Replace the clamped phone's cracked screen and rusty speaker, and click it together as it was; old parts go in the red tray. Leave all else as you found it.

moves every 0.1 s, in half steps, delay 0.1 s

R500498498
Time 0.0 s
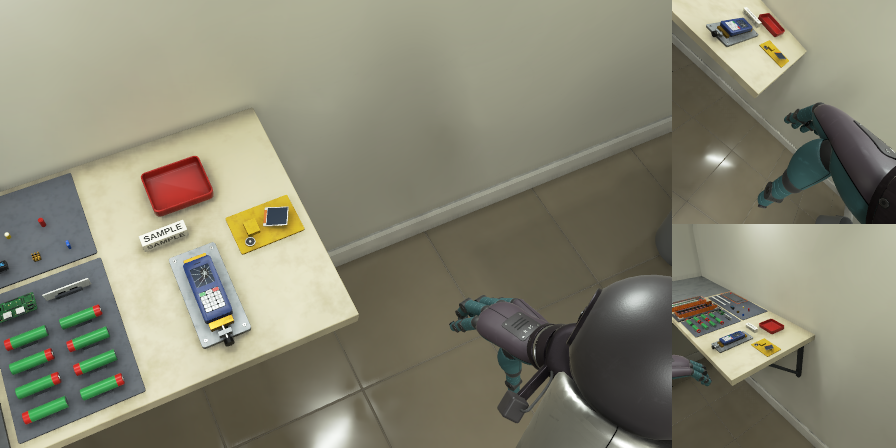C560 R557736333500600500442500581096t515488623i521606624m504606625r487607622l472604602e550605287

B502497500
B506491500
R500500500 B513481500
B520471500
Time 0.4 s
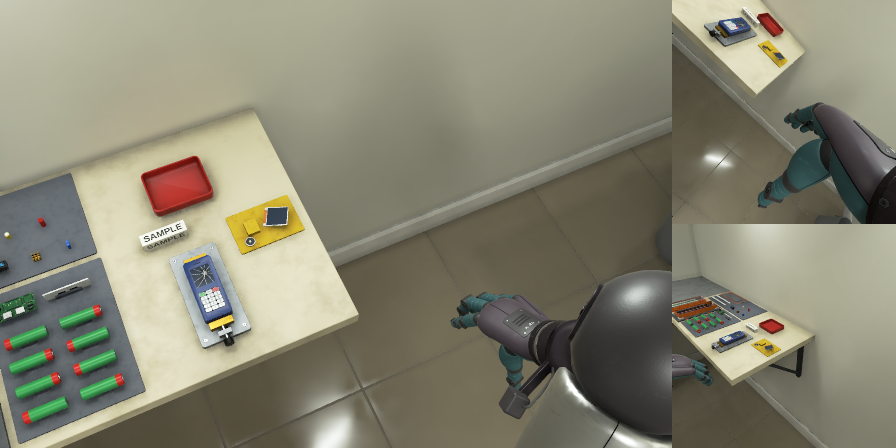C560 R559735337500600500442500581096t515488623i521606624m504606625r487607622l472604602e552605291

B526462500
B530456501
B533451501
B536448500
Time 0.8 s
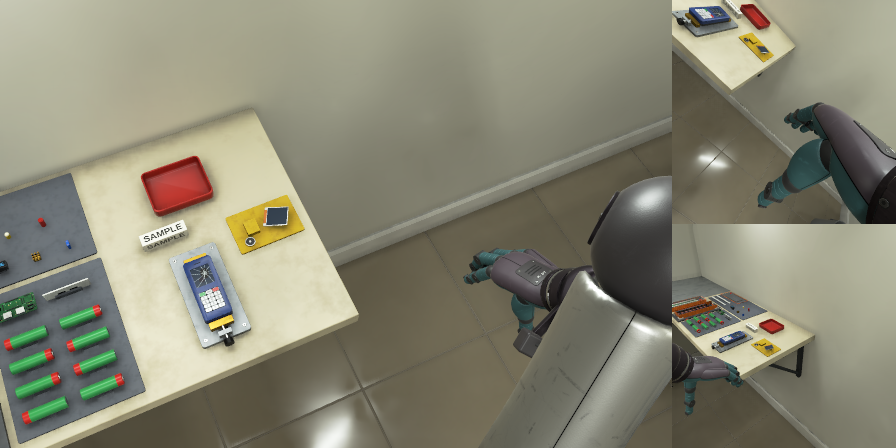C560 R566736358500600500441500581096t515488623i521606624m504606625r487607622l472604602e559605312

B537446500
B537445500
B536447501
B534450501
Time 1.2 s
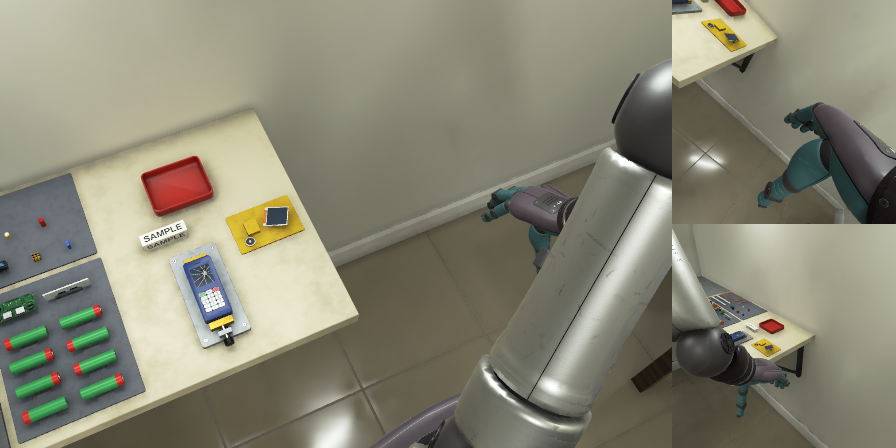C560 R576736385500600500441500581096t515488623i521606624m504606625r487607622l472604602e569605339

B531455500
B526461500
B521469500
B515478500
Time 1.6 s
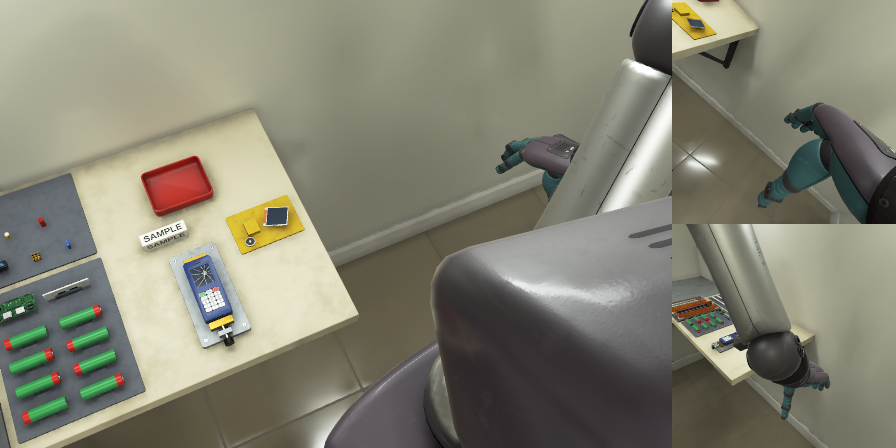C560 R583736405500600500441500581096t515488623i521606624m504606625r487607622l472604602e576604358

B508488500
hold
hold
hold
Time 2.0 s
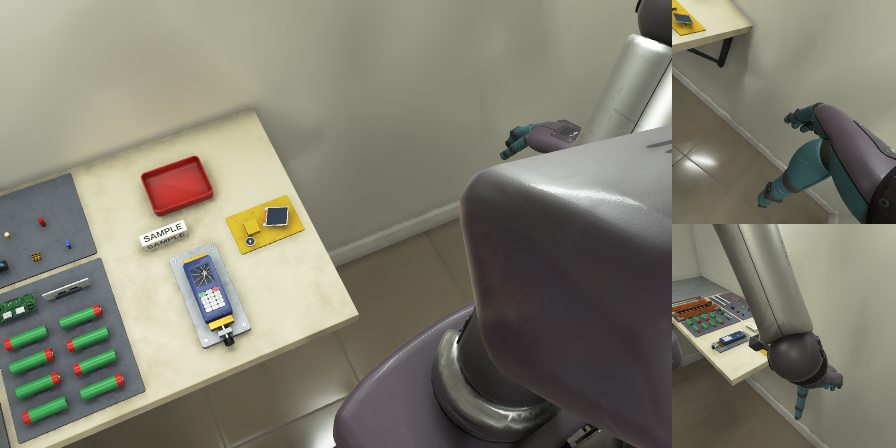C560 R584736408500600500441500581096t515488623i521606624m504606625r487607622l472604602e577604361

hold
hold
hold
hold
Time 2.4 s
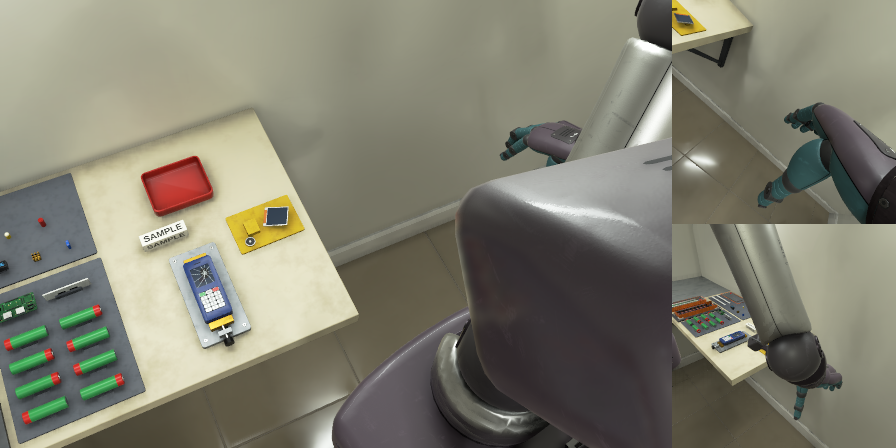C560 R584736408500600500441500581096t515488623i521606624m504606625r487607622l472604602e577605362

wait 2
R500498498
Re494502494
Re490506491
Re487508487
Re485508483
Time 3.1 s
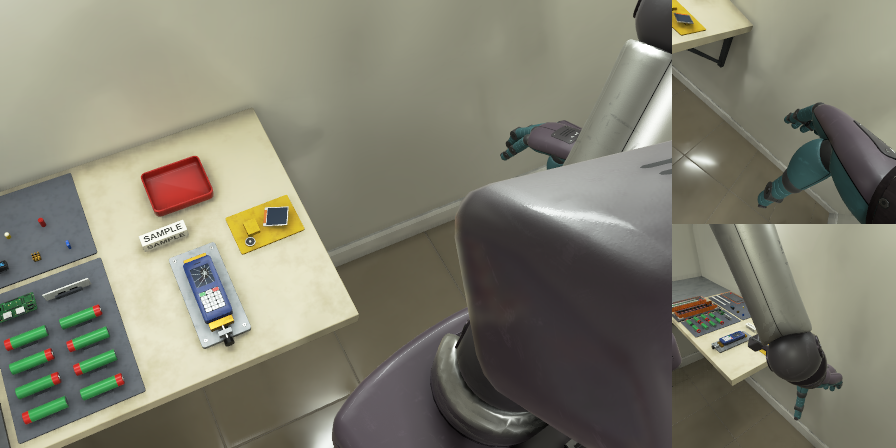C560 R584736408500600500441500581096t515488623i521606624m504606625r487607622l472604602e576605360

Re483512481
Re481514479
R500496498e479516475
R500496498e477518473
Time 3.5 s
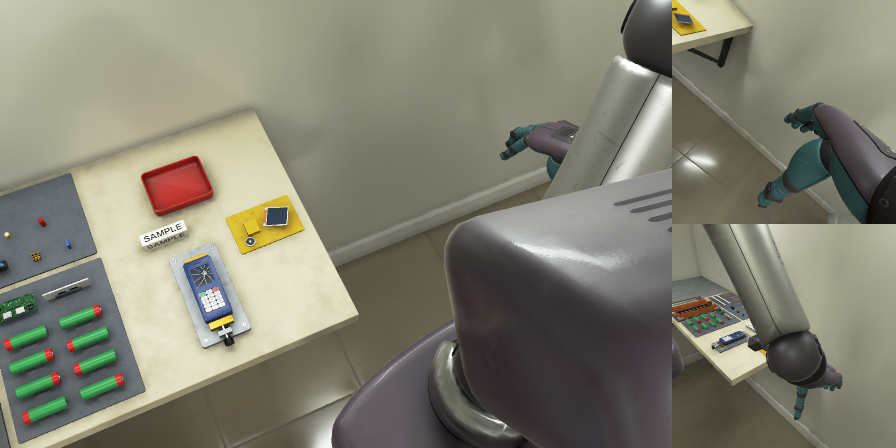C560 R584736408500600500441500581096t515488623i521606624m504606625r487607622l472604602e573608357

Re476522471
Re474524469
Re474526469
Re476528469
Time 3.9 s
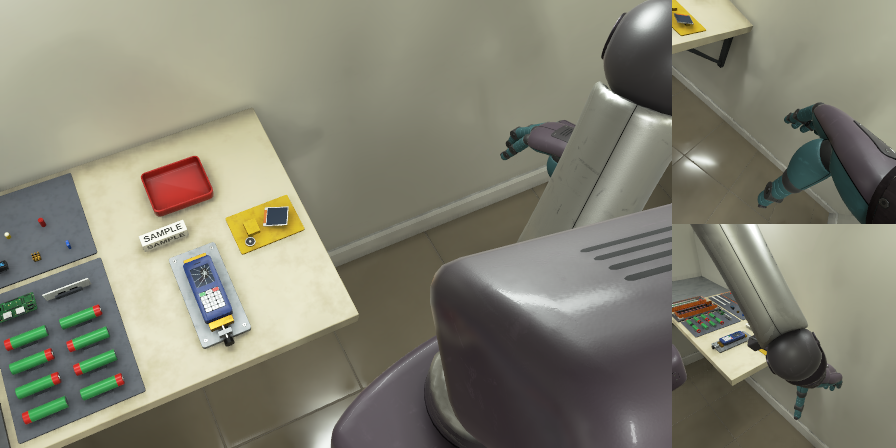C560 R584735408500600500441500581096t515488623i521606624m504606625r487607622l472604602e569612352

Re476528469
Re478530469
Re478532469
Re478534467
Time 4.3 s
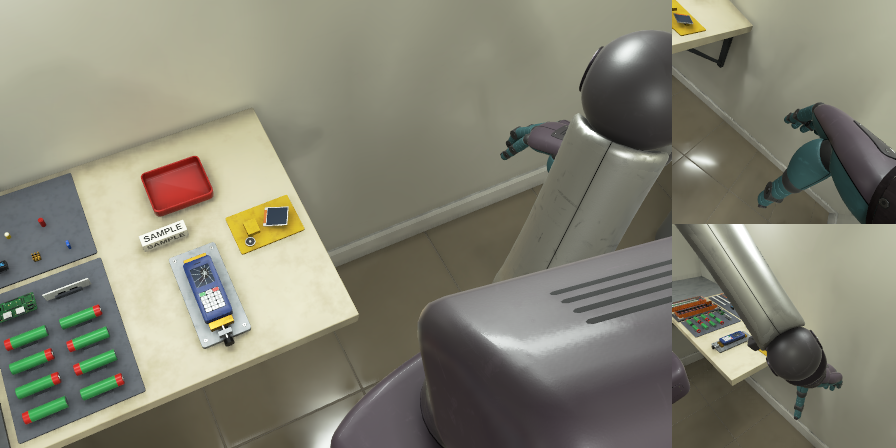C560 R584735408500600500441500581096t515488623i521606624m504606625r487607622l472604602e565617347

Re478536467
Re480536467
Re480536469
Re482538471
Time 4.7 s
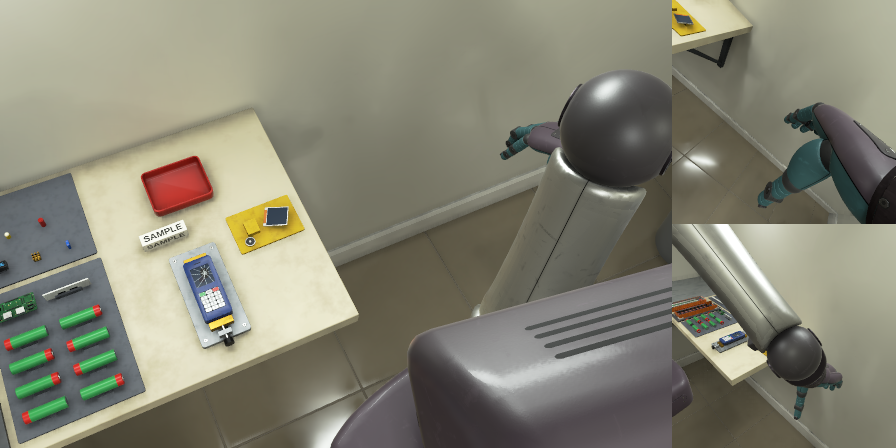C560 R584735408500600500441500581096t515488623i521606624m504606625r487607622l472604602e561623341

Re482538471
R500500500e484540471
Re484542471
Re486542471
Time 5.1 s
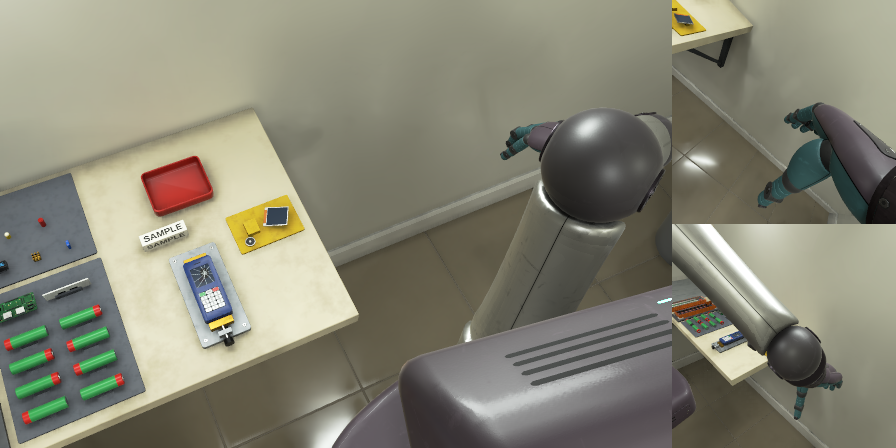C560 R584735408500600500441500581096t515488623i521606624m504606625r487607622l472604602e558629336

R500500498e489536477
Re491528482
Re493522486
hold
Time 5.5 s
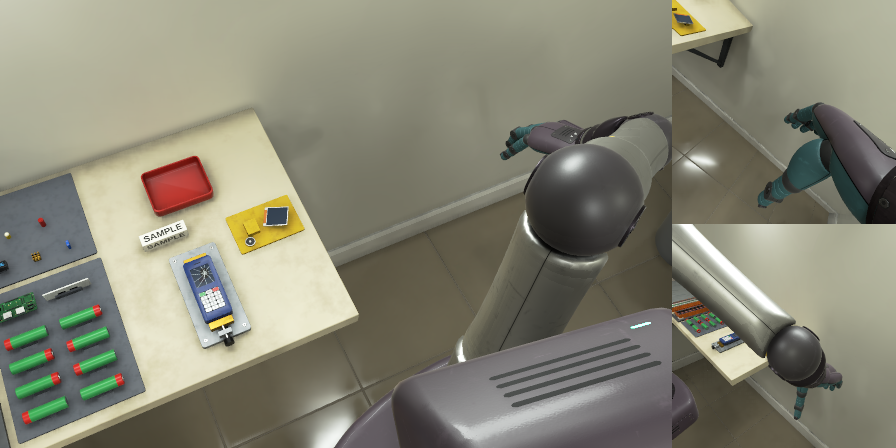C560 R584735408500600500441500581096t515488623i521606624m504606625r487607622l472604602e557635332

Re498512494
hold
hold
hold
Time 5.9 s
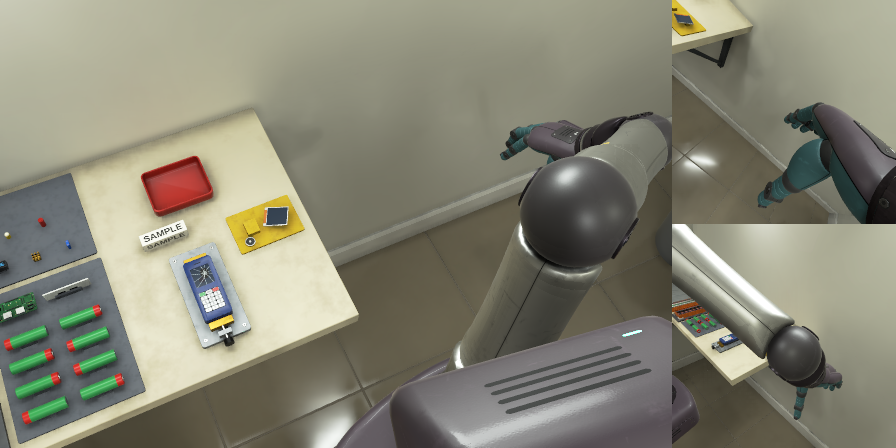C560 R584735408500600500441500581096t515488623i521606624m504606625r487607622l472604602e556636331

hold
R484502497500498500500
R466502492500496500500
R433500485500492500500
R407500479500488500500
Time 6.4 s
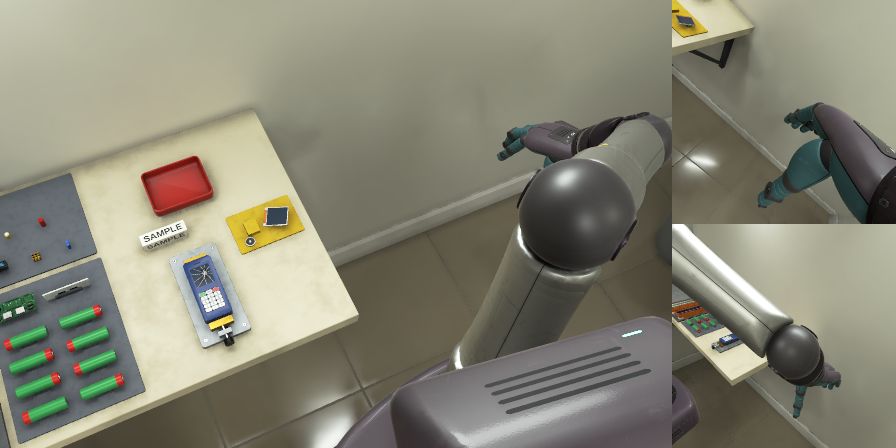C560 R581736408500600500440500580096t515488623i521606624m504606625r487607622l472604602e555636329

R387500476500482500500
R379500474500478500500
R377500474500472500500
R378500472500470500500
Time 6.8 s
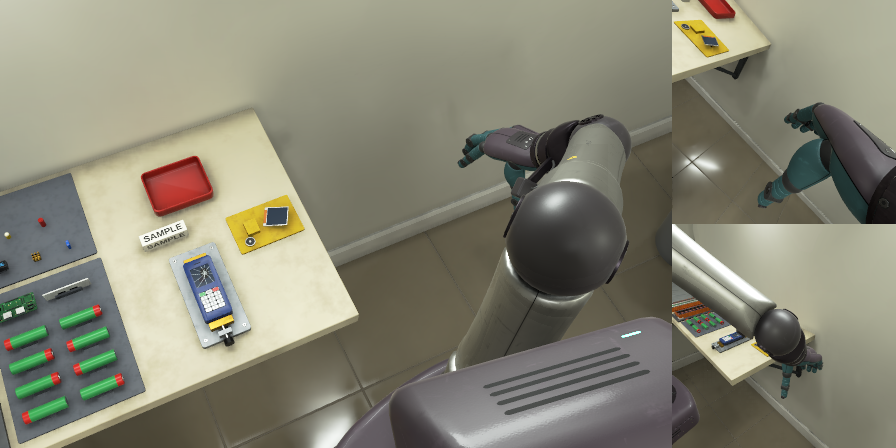C560 R562736404500600500432500573096t515488623i521606624m504606625r487607622l472604602e550634321

R381500474500468500500
R383500474500466500500
R385500476500464502500
R385500474500462502500
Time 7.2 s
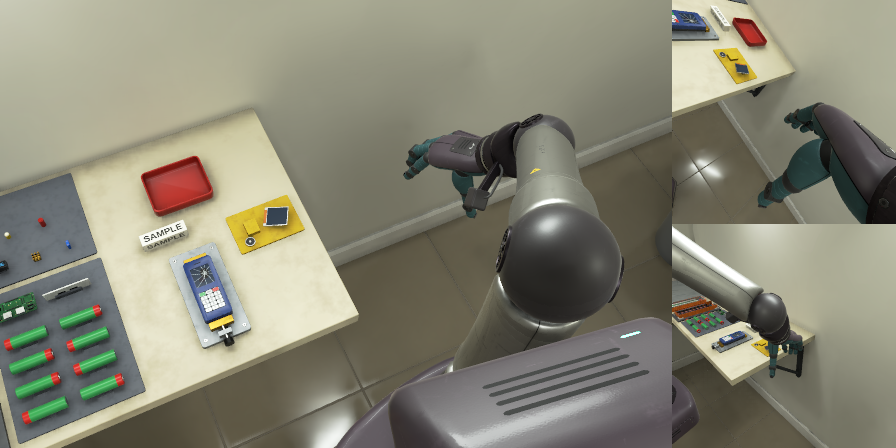C560 R541736400501600500419501559096t515488623i521606624m504606625r487607622l472604602e549633316

R387500476500462502500
R387498476500460500500
R389498476500460500500
R389500476500460502500
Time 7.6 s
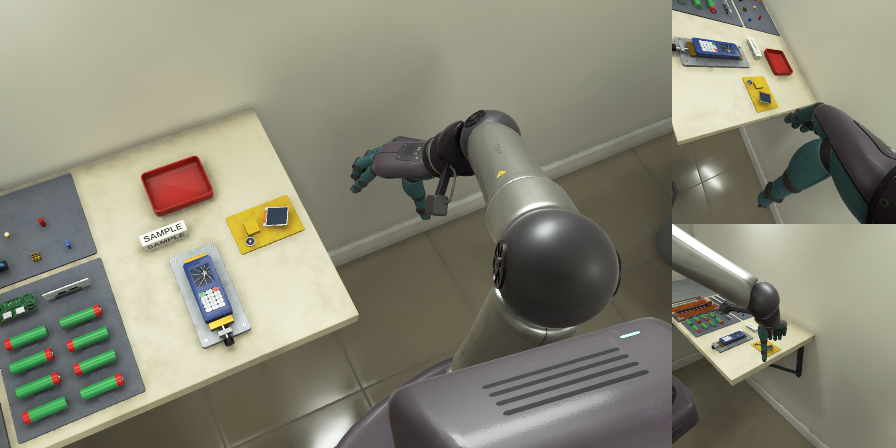C560 R522736396501600500408501539096t515488623i521606624m504606625r487607622l472604602e548634317

R389500476500460502500
R389500476500460502500
R387500476500460500500
R387502474500460500500
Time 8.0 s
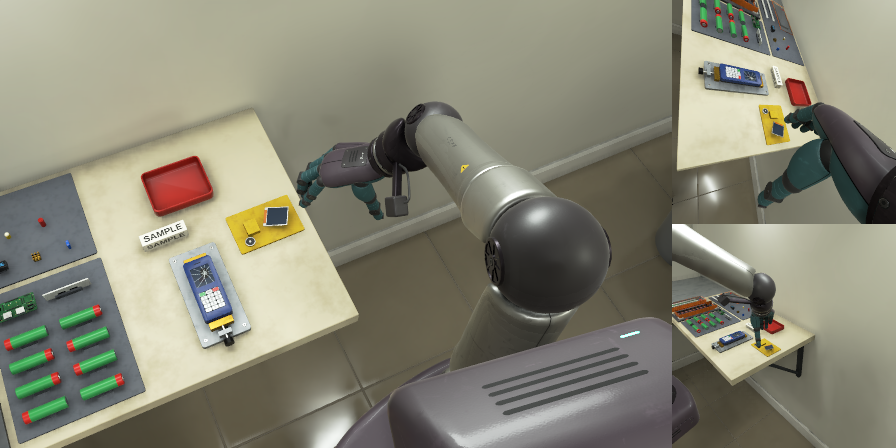C560 R502736392500600500401500516096t515488623i521606624m504606625r487607622l472604602e546634322

R387504476500460500500
R387506476500462502500e481514555
R387510476500462502500
R387512476500464502500
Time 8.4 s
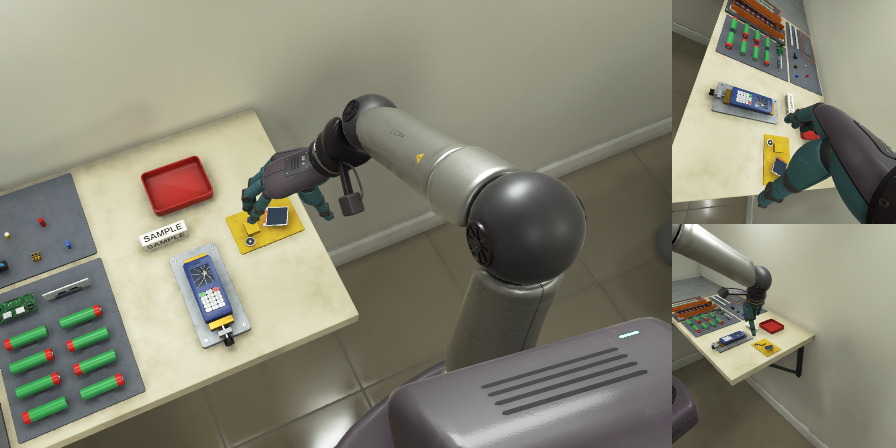C560 R482737388501600500400501492096t515488623i521606624m504606625r487607622l472604602e543636331

R387518474500466502500
R385522474500468502500
R387532474500470502500
R391542476500474500500
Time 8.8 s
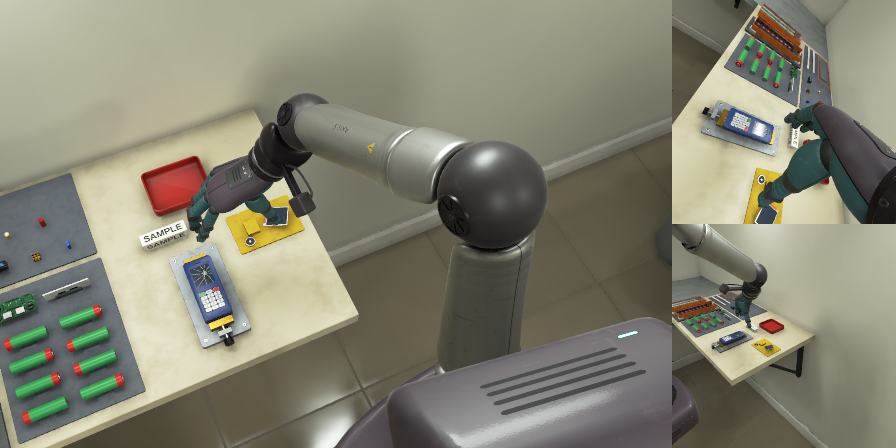C560 R463740384501600500404501472096t515488623i521606624m504606625r487607622l472604602e535640341

R403560479500478500500
R417574482500482502500e441548567
R445570487500486502500e457544556
R472556491500490502500
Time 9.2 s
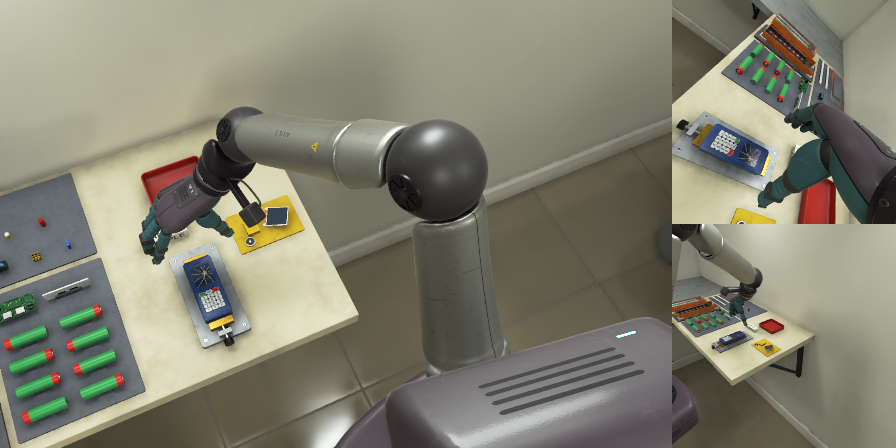C560 R446751381501600500409501460096t515488623i521606624m504606625r487607622l472604602e525648352

R492532496
R500514498
hold
hold
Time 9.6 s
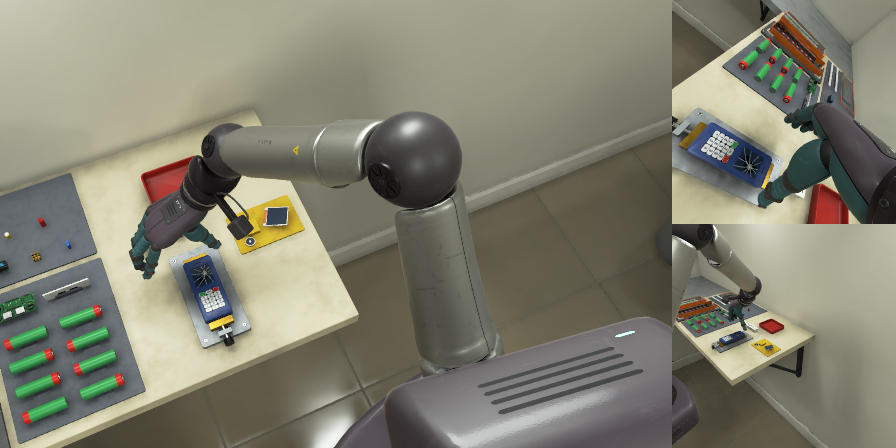C560 R443756380500600500410500457096t515488623i521606624m504606625r487607622l472604602e523650355

hold
hold
hold
R504498500
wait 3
Ri501500500r500492501l500499501
Ri502500500m501500500r500462496l502480507
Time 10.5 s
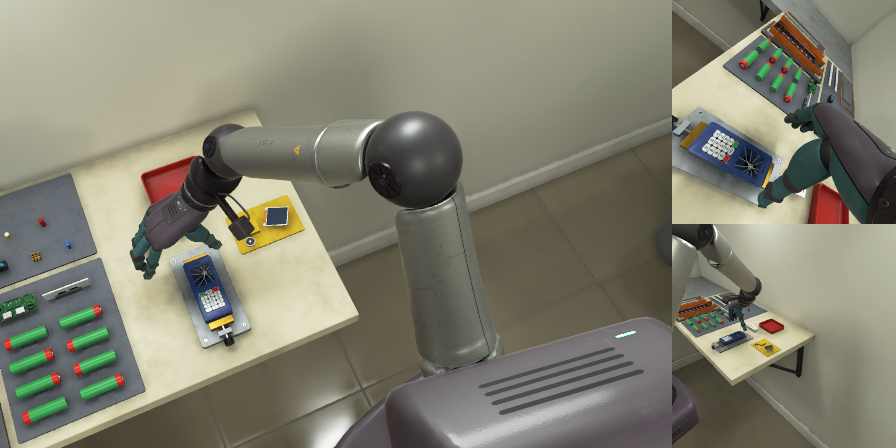C560 R444757380500600500410500457096t515488623i521606624m504606625r487605622l472604602e523650355

Rm502500500r502437471l505448499
Ri502500500m502500500r502445450l507437472
Rr502471451l505457452
Rr501494471
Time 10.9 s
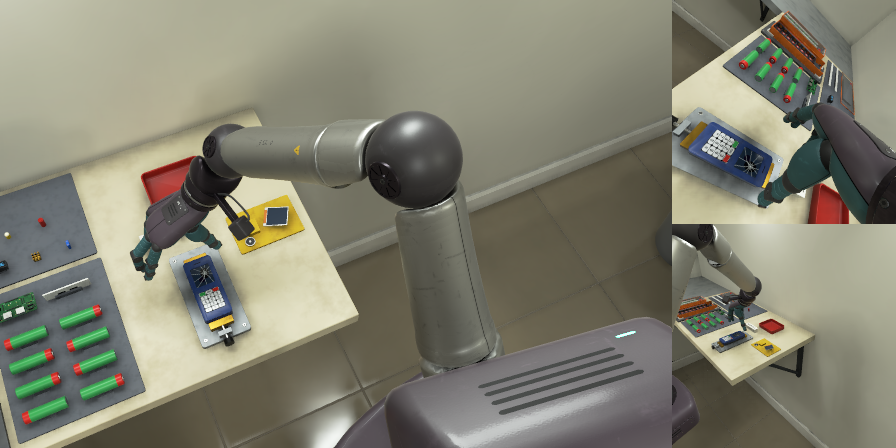C560 R444757380500600500410500457096t515488623i524605624m506606625r489540577l479539580e523650355

Rl500500480
Rr501501497
R508498494t500511501i500485501m500488500r500501498l501500498
R517498487t500512501
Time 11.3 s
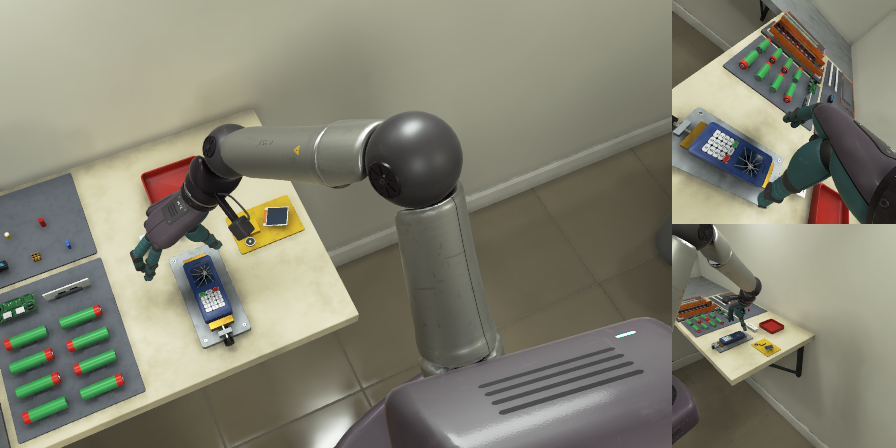C560 R444757380500600500410500457096t515490624i524602625m506604625r490540567l478539560e523650355

R533502474500500502500t500513501i500487500m500488500
R550510459500502504500t500512500i500491500m500488500
R554522457498502504500t500506500i500495500m500490500
R544536464t500505500i500496500m500495500
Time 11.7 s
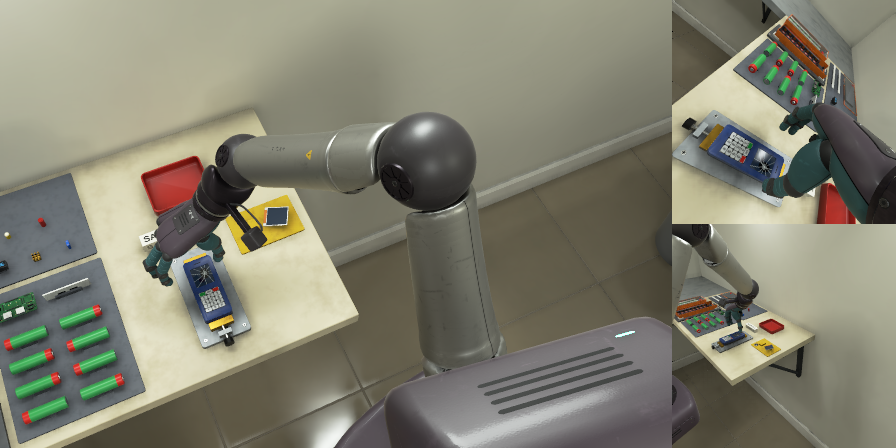C560 R450758374499600500410499457066t515506624i524586626m506587625r490540566l479539560e528647352

R527542479498500502500t500505500i500498500m500498500
R513540489t501521499i499490500m500492499r500500498l500500498e503514528
R508530496t500507500i500496500m500496499r500500499l500500499
R504520498t500497500i500502500m501500500r500500501
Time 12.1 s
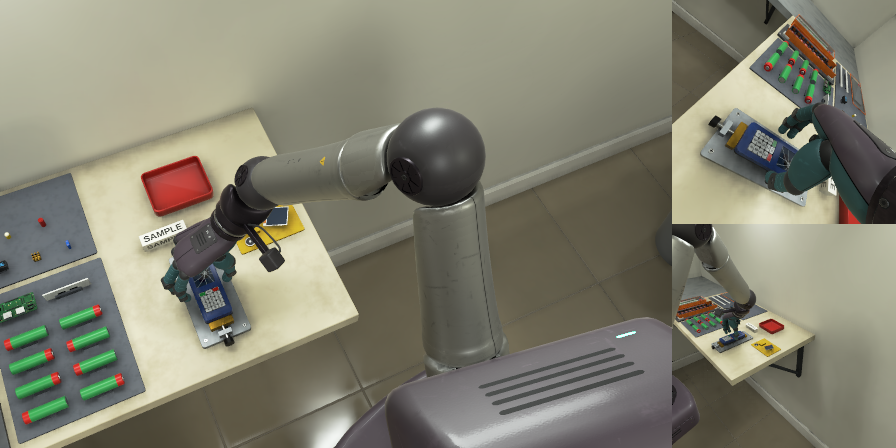C560 R453765372498600499410498457048t515517624i523579626m506581625r490540565l479539559e529649356

R502512500m500504501r500500501l500500501
Rt500493500i500504500r500500501
Rt500498500m500501500
hold
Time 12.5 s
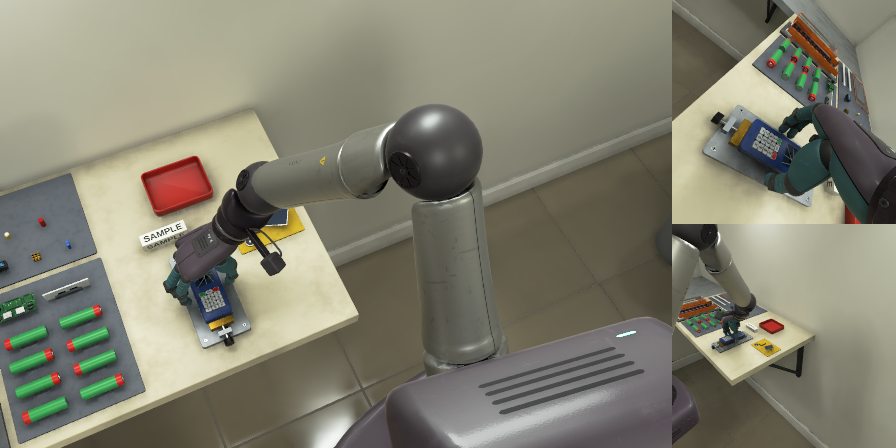C560 R453767372498600499410498457060t515509624i524584626m506585625r490540566l478539560e528650357

Rt500513500i500489500m500488500
Rt500512500m500488500
Rt500512500i500488500m500488500
Rt500499500i500499500m500499500
Rt501520496i499490498m500490497r500500498l501500499
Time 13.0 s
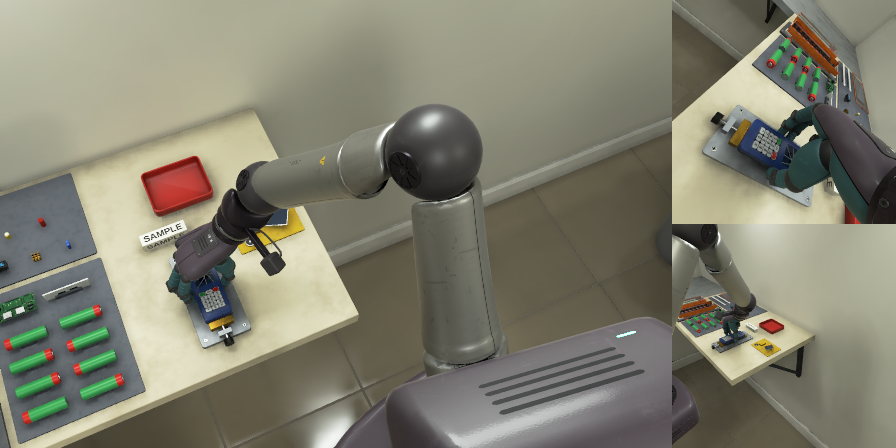C560 R453766372498600499410497457045t515516625i524576626m506576626r490540566l478539560e528650357

Rt504540486i498480495m499481493r500500497l501500497
Rt506553475i497473491m499474488
Rt506551476m499474489r500500497l501500497
Rt506552475i497470491m499471488r500500497l501500497
hold
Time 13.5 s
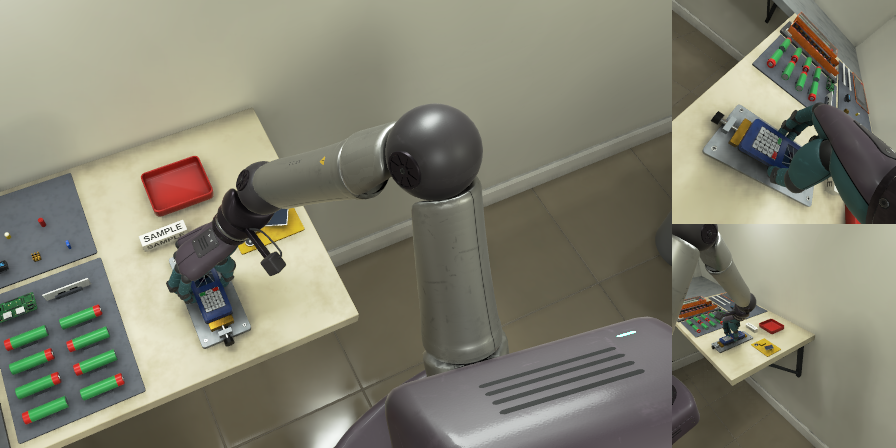C560 R454767372498600499410498457041t515519624i523575625m506575625r490540562l479539556e528650357

Rr500500497l500500498
Rt507552474i498470490l500500498
hold
Rt506552475r500501498l500501498
hold
R502496498t506551476i497471491m499472489r500501498
R502492498t506550477i497472491m499473489r500501498l500501499
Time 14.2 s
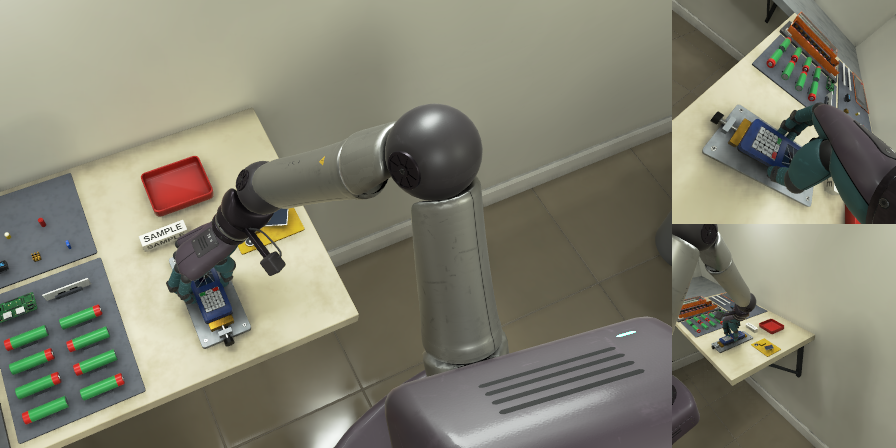C560 R453767372498600499409498458041t515519624i525575626m507575625r490541558l479540552e528650357

R502490498t505549478i496473492
R502488498t505548479m498474490r499501499l500501499
R502484498t505547479i497474492r499502499
R502488500l500501500
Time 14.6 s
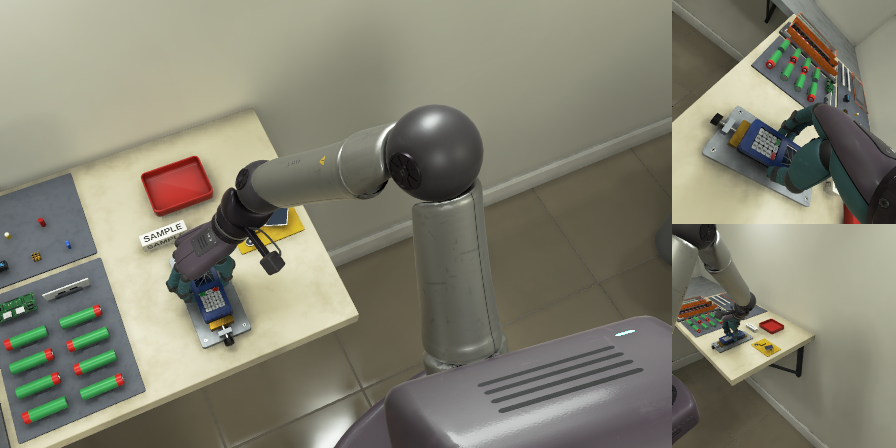C560 R453765371498600499410498457041t515519624i523575625m507575625r490542556l478541551e529649356

R502490500t505548479i498473492
R502488500
R502486500
R502484500
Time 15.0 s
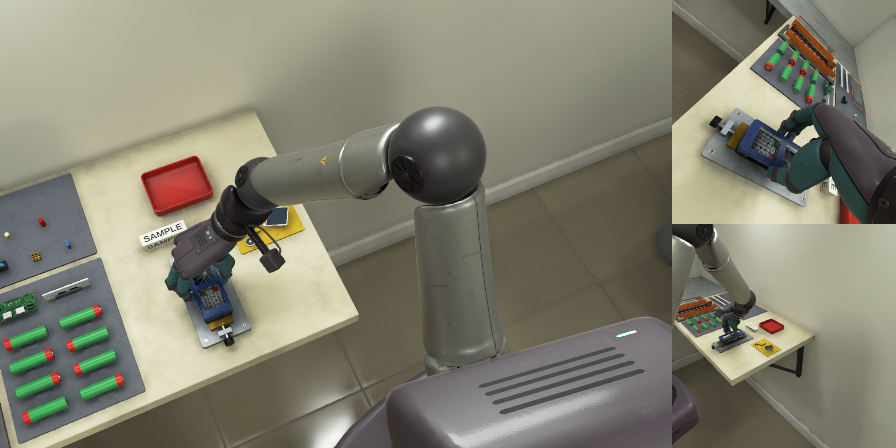C560 R453763371498600499410498457041t515519624i524575625m507575625r490543556l478542551e529648355

R502484500
R502484500
R504488500
hold
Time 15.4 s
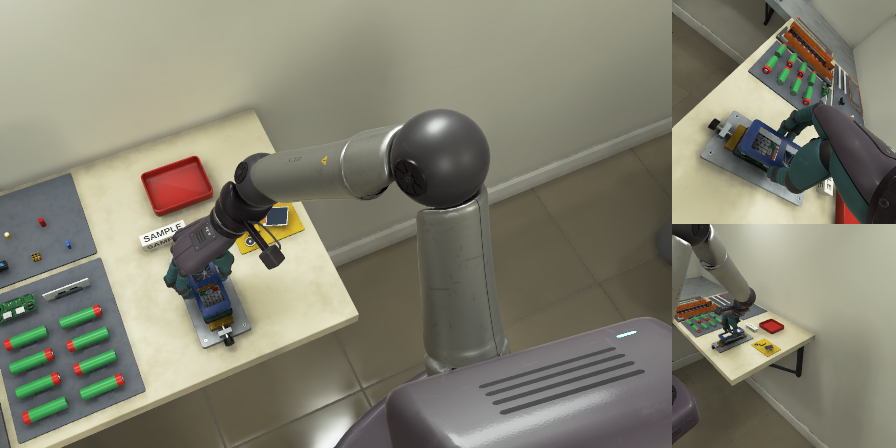C560 R453761372498600499410498457041t515519624i524575625m507575625r490543556l478542551e529647353

Rt506547479i497474492
R502498498
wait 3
R502494500t506546481i497475493m498476491
R502490502t505538487i497480495m498480493
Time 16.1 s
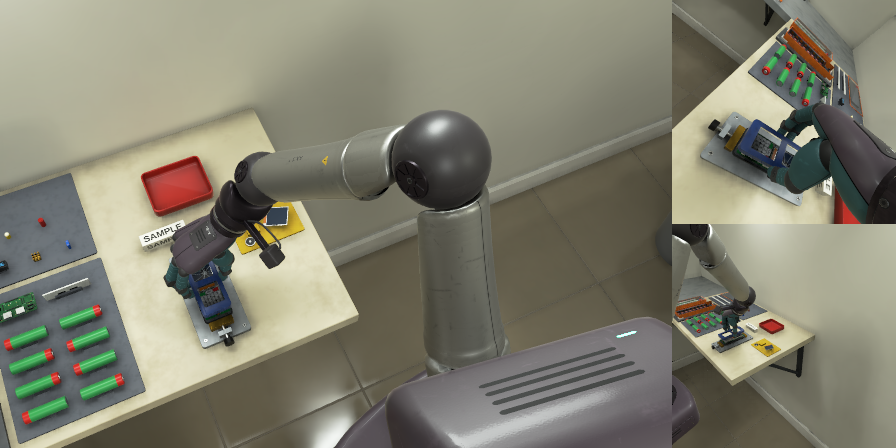C560 R453760371498600499410498457041t515519624i525575625m507575625r490543556l478542551e529647353

R505482514t504533490i497483496m499483495
R510476532t503529492i498484497m500485496
R517476565t502526493i499486497m500486496
R523480595t501524494i499487497m499487496
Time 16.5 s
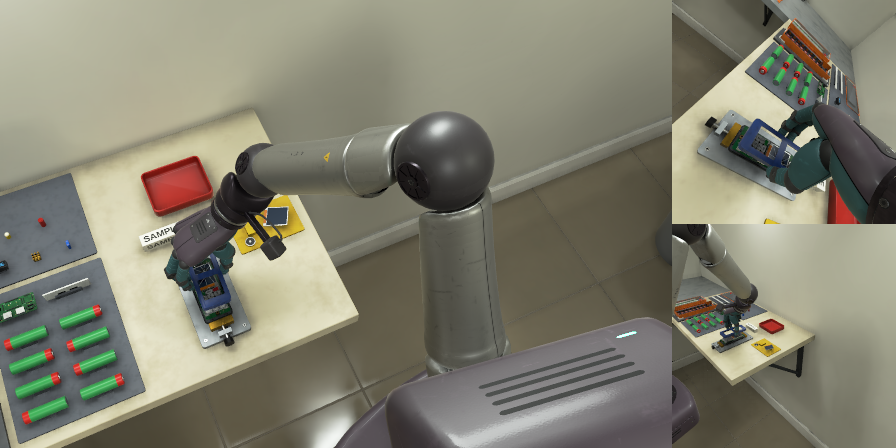C560 R454757376498600499410498457042t516518624i524575626m507575626r490543556l478542551e530646352

R526488615t501523495i499487498m499488497e504526546
R528494621t501522495i499488498e505534554
R528498623500502500500t501521495i499489498m500489497e503540558
R528500623t501521496m500490497
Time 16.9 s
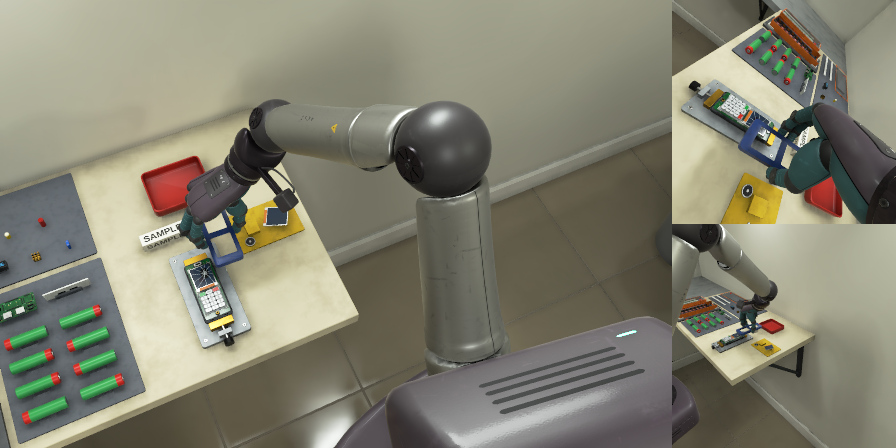C560 R459756396498600499410497458042t516517624i524575626m506575626r490543556l478542551e531651360

R528502625
R530504625t500520496i499490498e479550553
R528512623e479558555
R526520617e473566555
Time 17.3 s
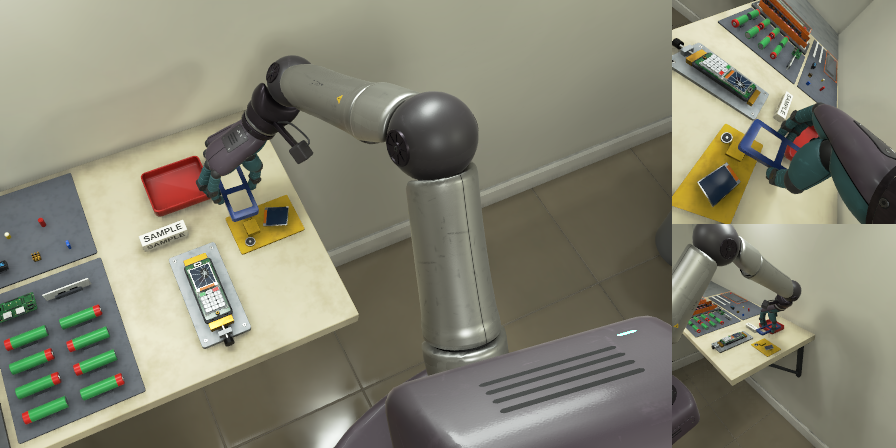C560 R463756418498600498409497458043t516517624i523575625m506575625r490543556l478542551e528660370

R523538599t501520496e473570553
R520550577
R512554545
R507550522
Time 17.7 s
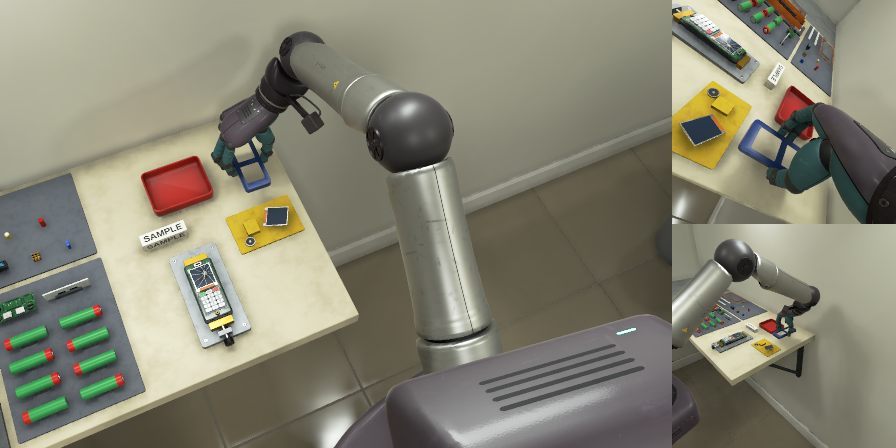C560 R467764433498600498409497458043t515517624i523575625m506575625r490543556l478542551e525671378

R502540506
R502528498
R500518498
R500510498
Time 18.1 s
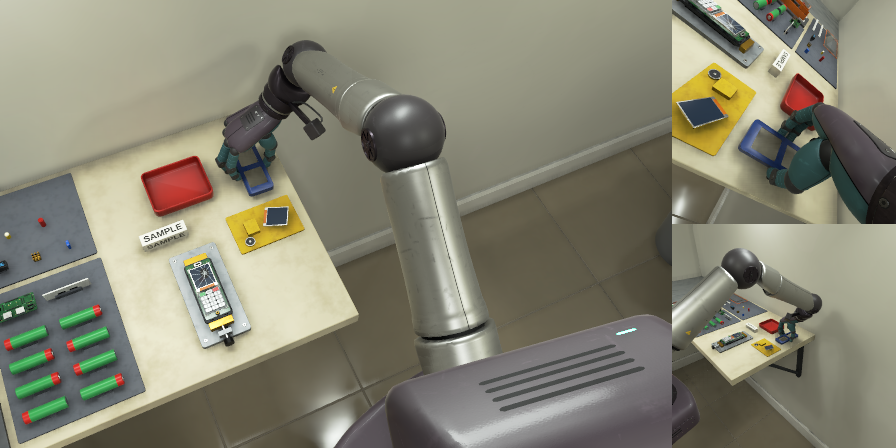C560 R467770433498600499409497458043t515517624i523575625m506575625r490543556l478542551e524674380

hold
hold
Rt500515498i500493499m500493499
Rt500505500i500498500m500498500
Rt500499500i500501500m500501500
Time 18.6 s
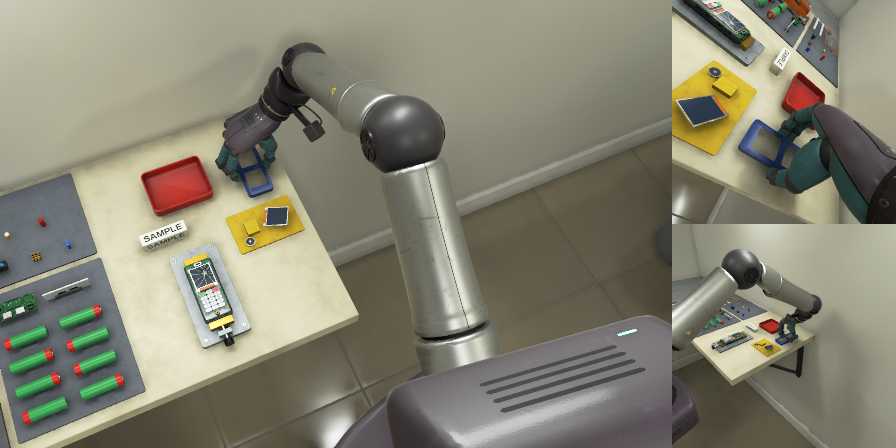C560 R467770433498600499409498458043t516517624i524575625m506575626r490543556l478542551e524674381

Rt500497500i500503500m500503500
Rt500495500i500505500m500505500
Rt500491500i500509500m500509500r500498504l501498503
Rt499490500i500507500r500499504l500499503
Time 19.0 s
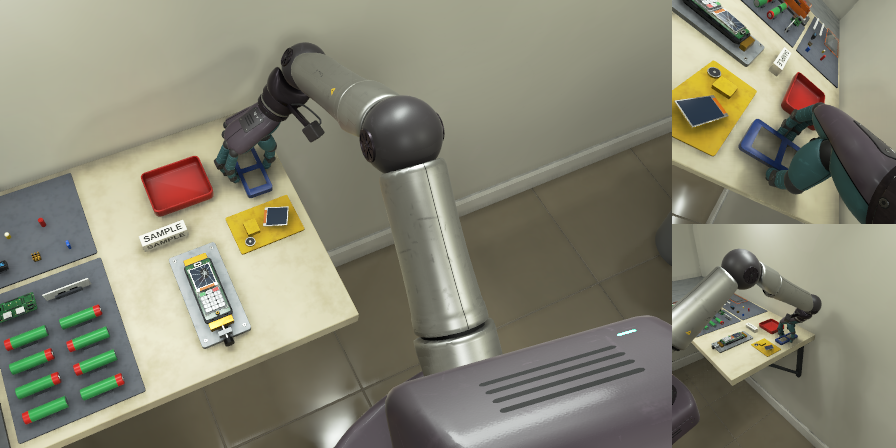C560 R467770433498600499409498458049t516515624i524579626m506579626r490543556l478542551e524674380

Rt499491500i500504500m500504500r500498507l500499504
Rt499494499m500501499r500500504l500499502
Rr500500504l501498504
Rr500500502
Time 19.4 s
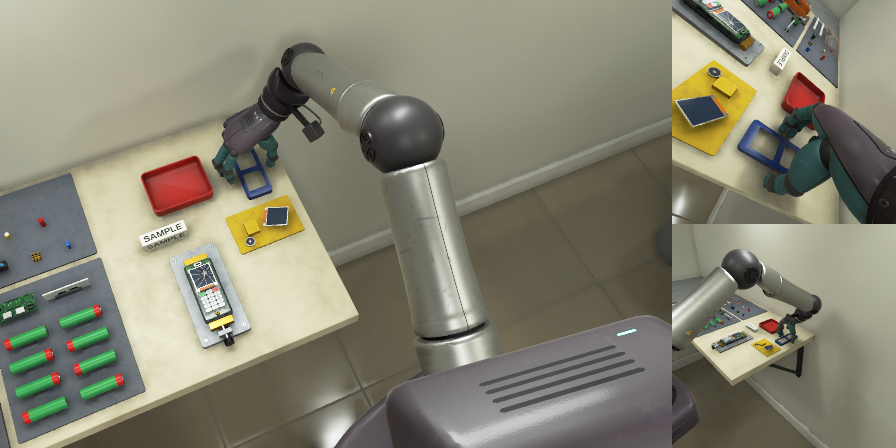C560 R467771433498600499409498458063t515506624i524585626m506585625r490541562l478540555e524675381

R502492498r500500502l501499503
R502484498t500500501r500500502
R502470498t500502501r500500501l500500502
R502462498t500504501r500499501
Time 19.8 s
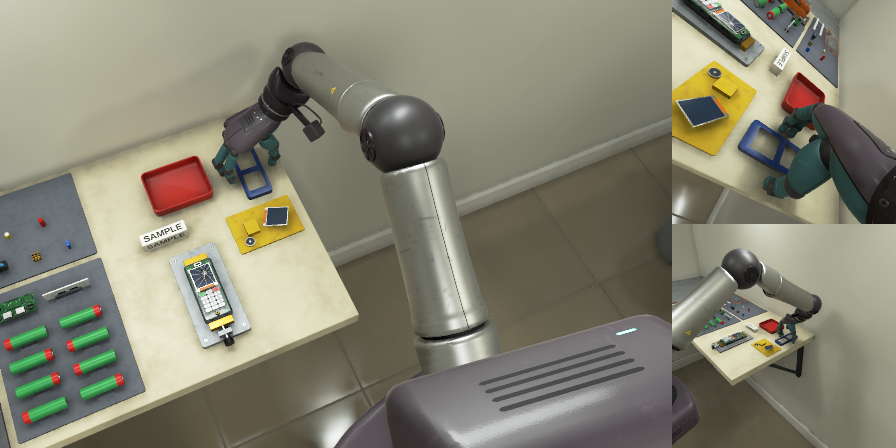C560 R467769433498600499409498458065t515505624i524585626m506585625r490541565l479539559e524673380

R502468498
hold
hold
hold
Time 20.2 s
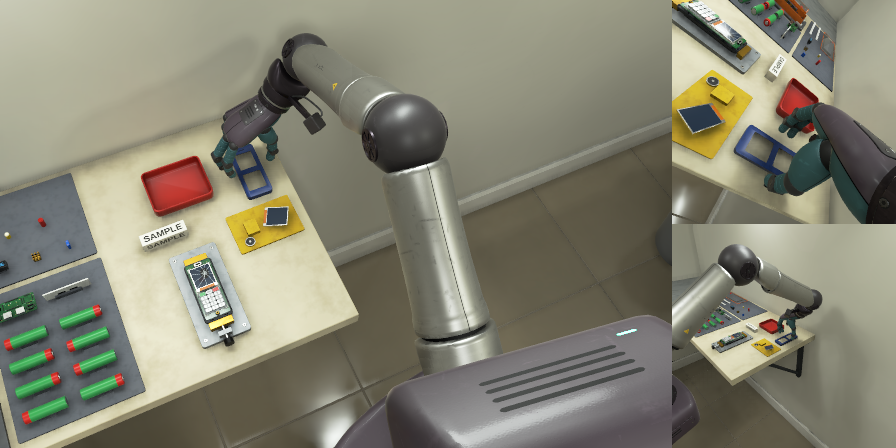C560 R467765433498600499409497458061t515508625i524585626m506585625r490540566l478539560e524672379

R500498500
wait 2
Ri499501500m500499500
Rt500496501i498506501m499489498
Rt500488500i495514500m499467479
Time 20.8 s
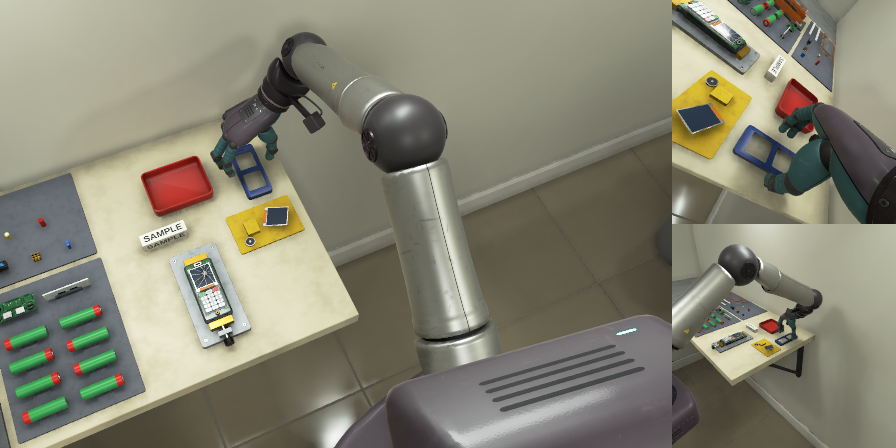C560 R467765433498600499409497458062t515508625i523587626m506582625r490540566l478539560e524672379

Rt500482499i493518499m499462461
Rt500484497i493514497m500473455
Rt500490498i496508498m500490471
Rm501498487
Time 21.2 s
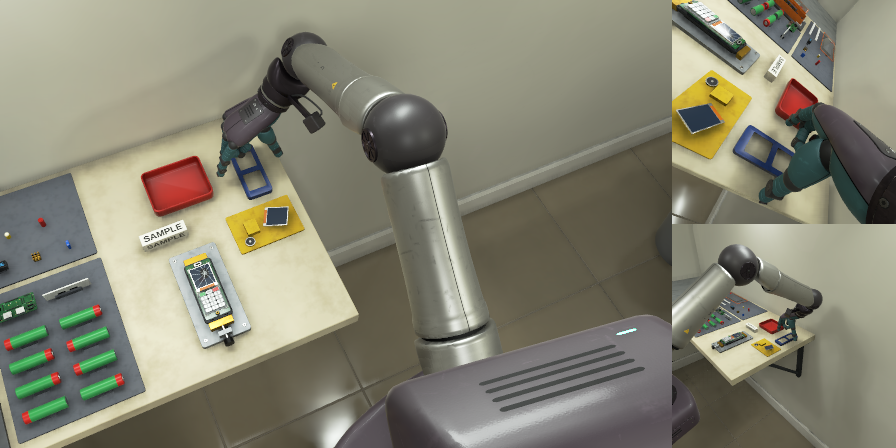C560 R467765433498600499409497458071t515489623i515605624m505544579r490540566l478539560e524672379

Rm501499495
hold
R502494492t500512501i500488502
R499484482t500511502
